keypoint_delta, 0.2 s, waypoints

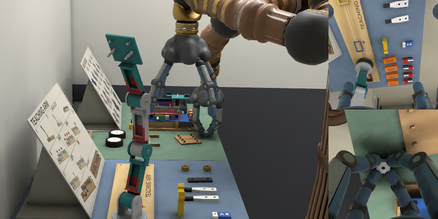R 174 632 1999, 0 100 0, -69 0 72, 18, tips 0 -19 178, 19 1 179, -2 19 178, -18 -1 178. L 62 365 1417, 0 100 0, 79 0 61, 195, tips 0 110 179, 110 0 179, 0 -110 179, -110 0 179. Base. Camera 652, 1 27 96, 100 -2 0

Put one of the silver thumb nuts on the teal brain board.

R500498500490500511511501489t500512494i482497490m504485492r517501490 L500500500 B500500500
